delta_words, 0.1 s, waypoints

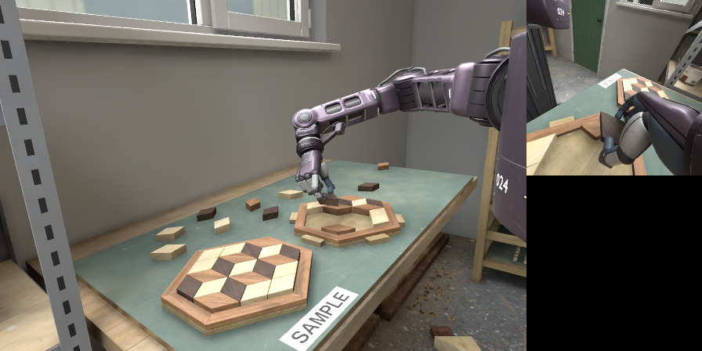R 133 263 746, 39 89 -23, -49 -1 -87, 21, tips 14 16 91, 14 61 92, 5 38 53, -8 36 47, -18 35 43. Base. Camera 359, -1 26 97, 100 5 0

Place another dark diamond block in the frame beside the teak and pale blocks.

R left 1 up 1 cw 1 close 15t501508498i501493498m500500500r500499501l500499501 B500500419
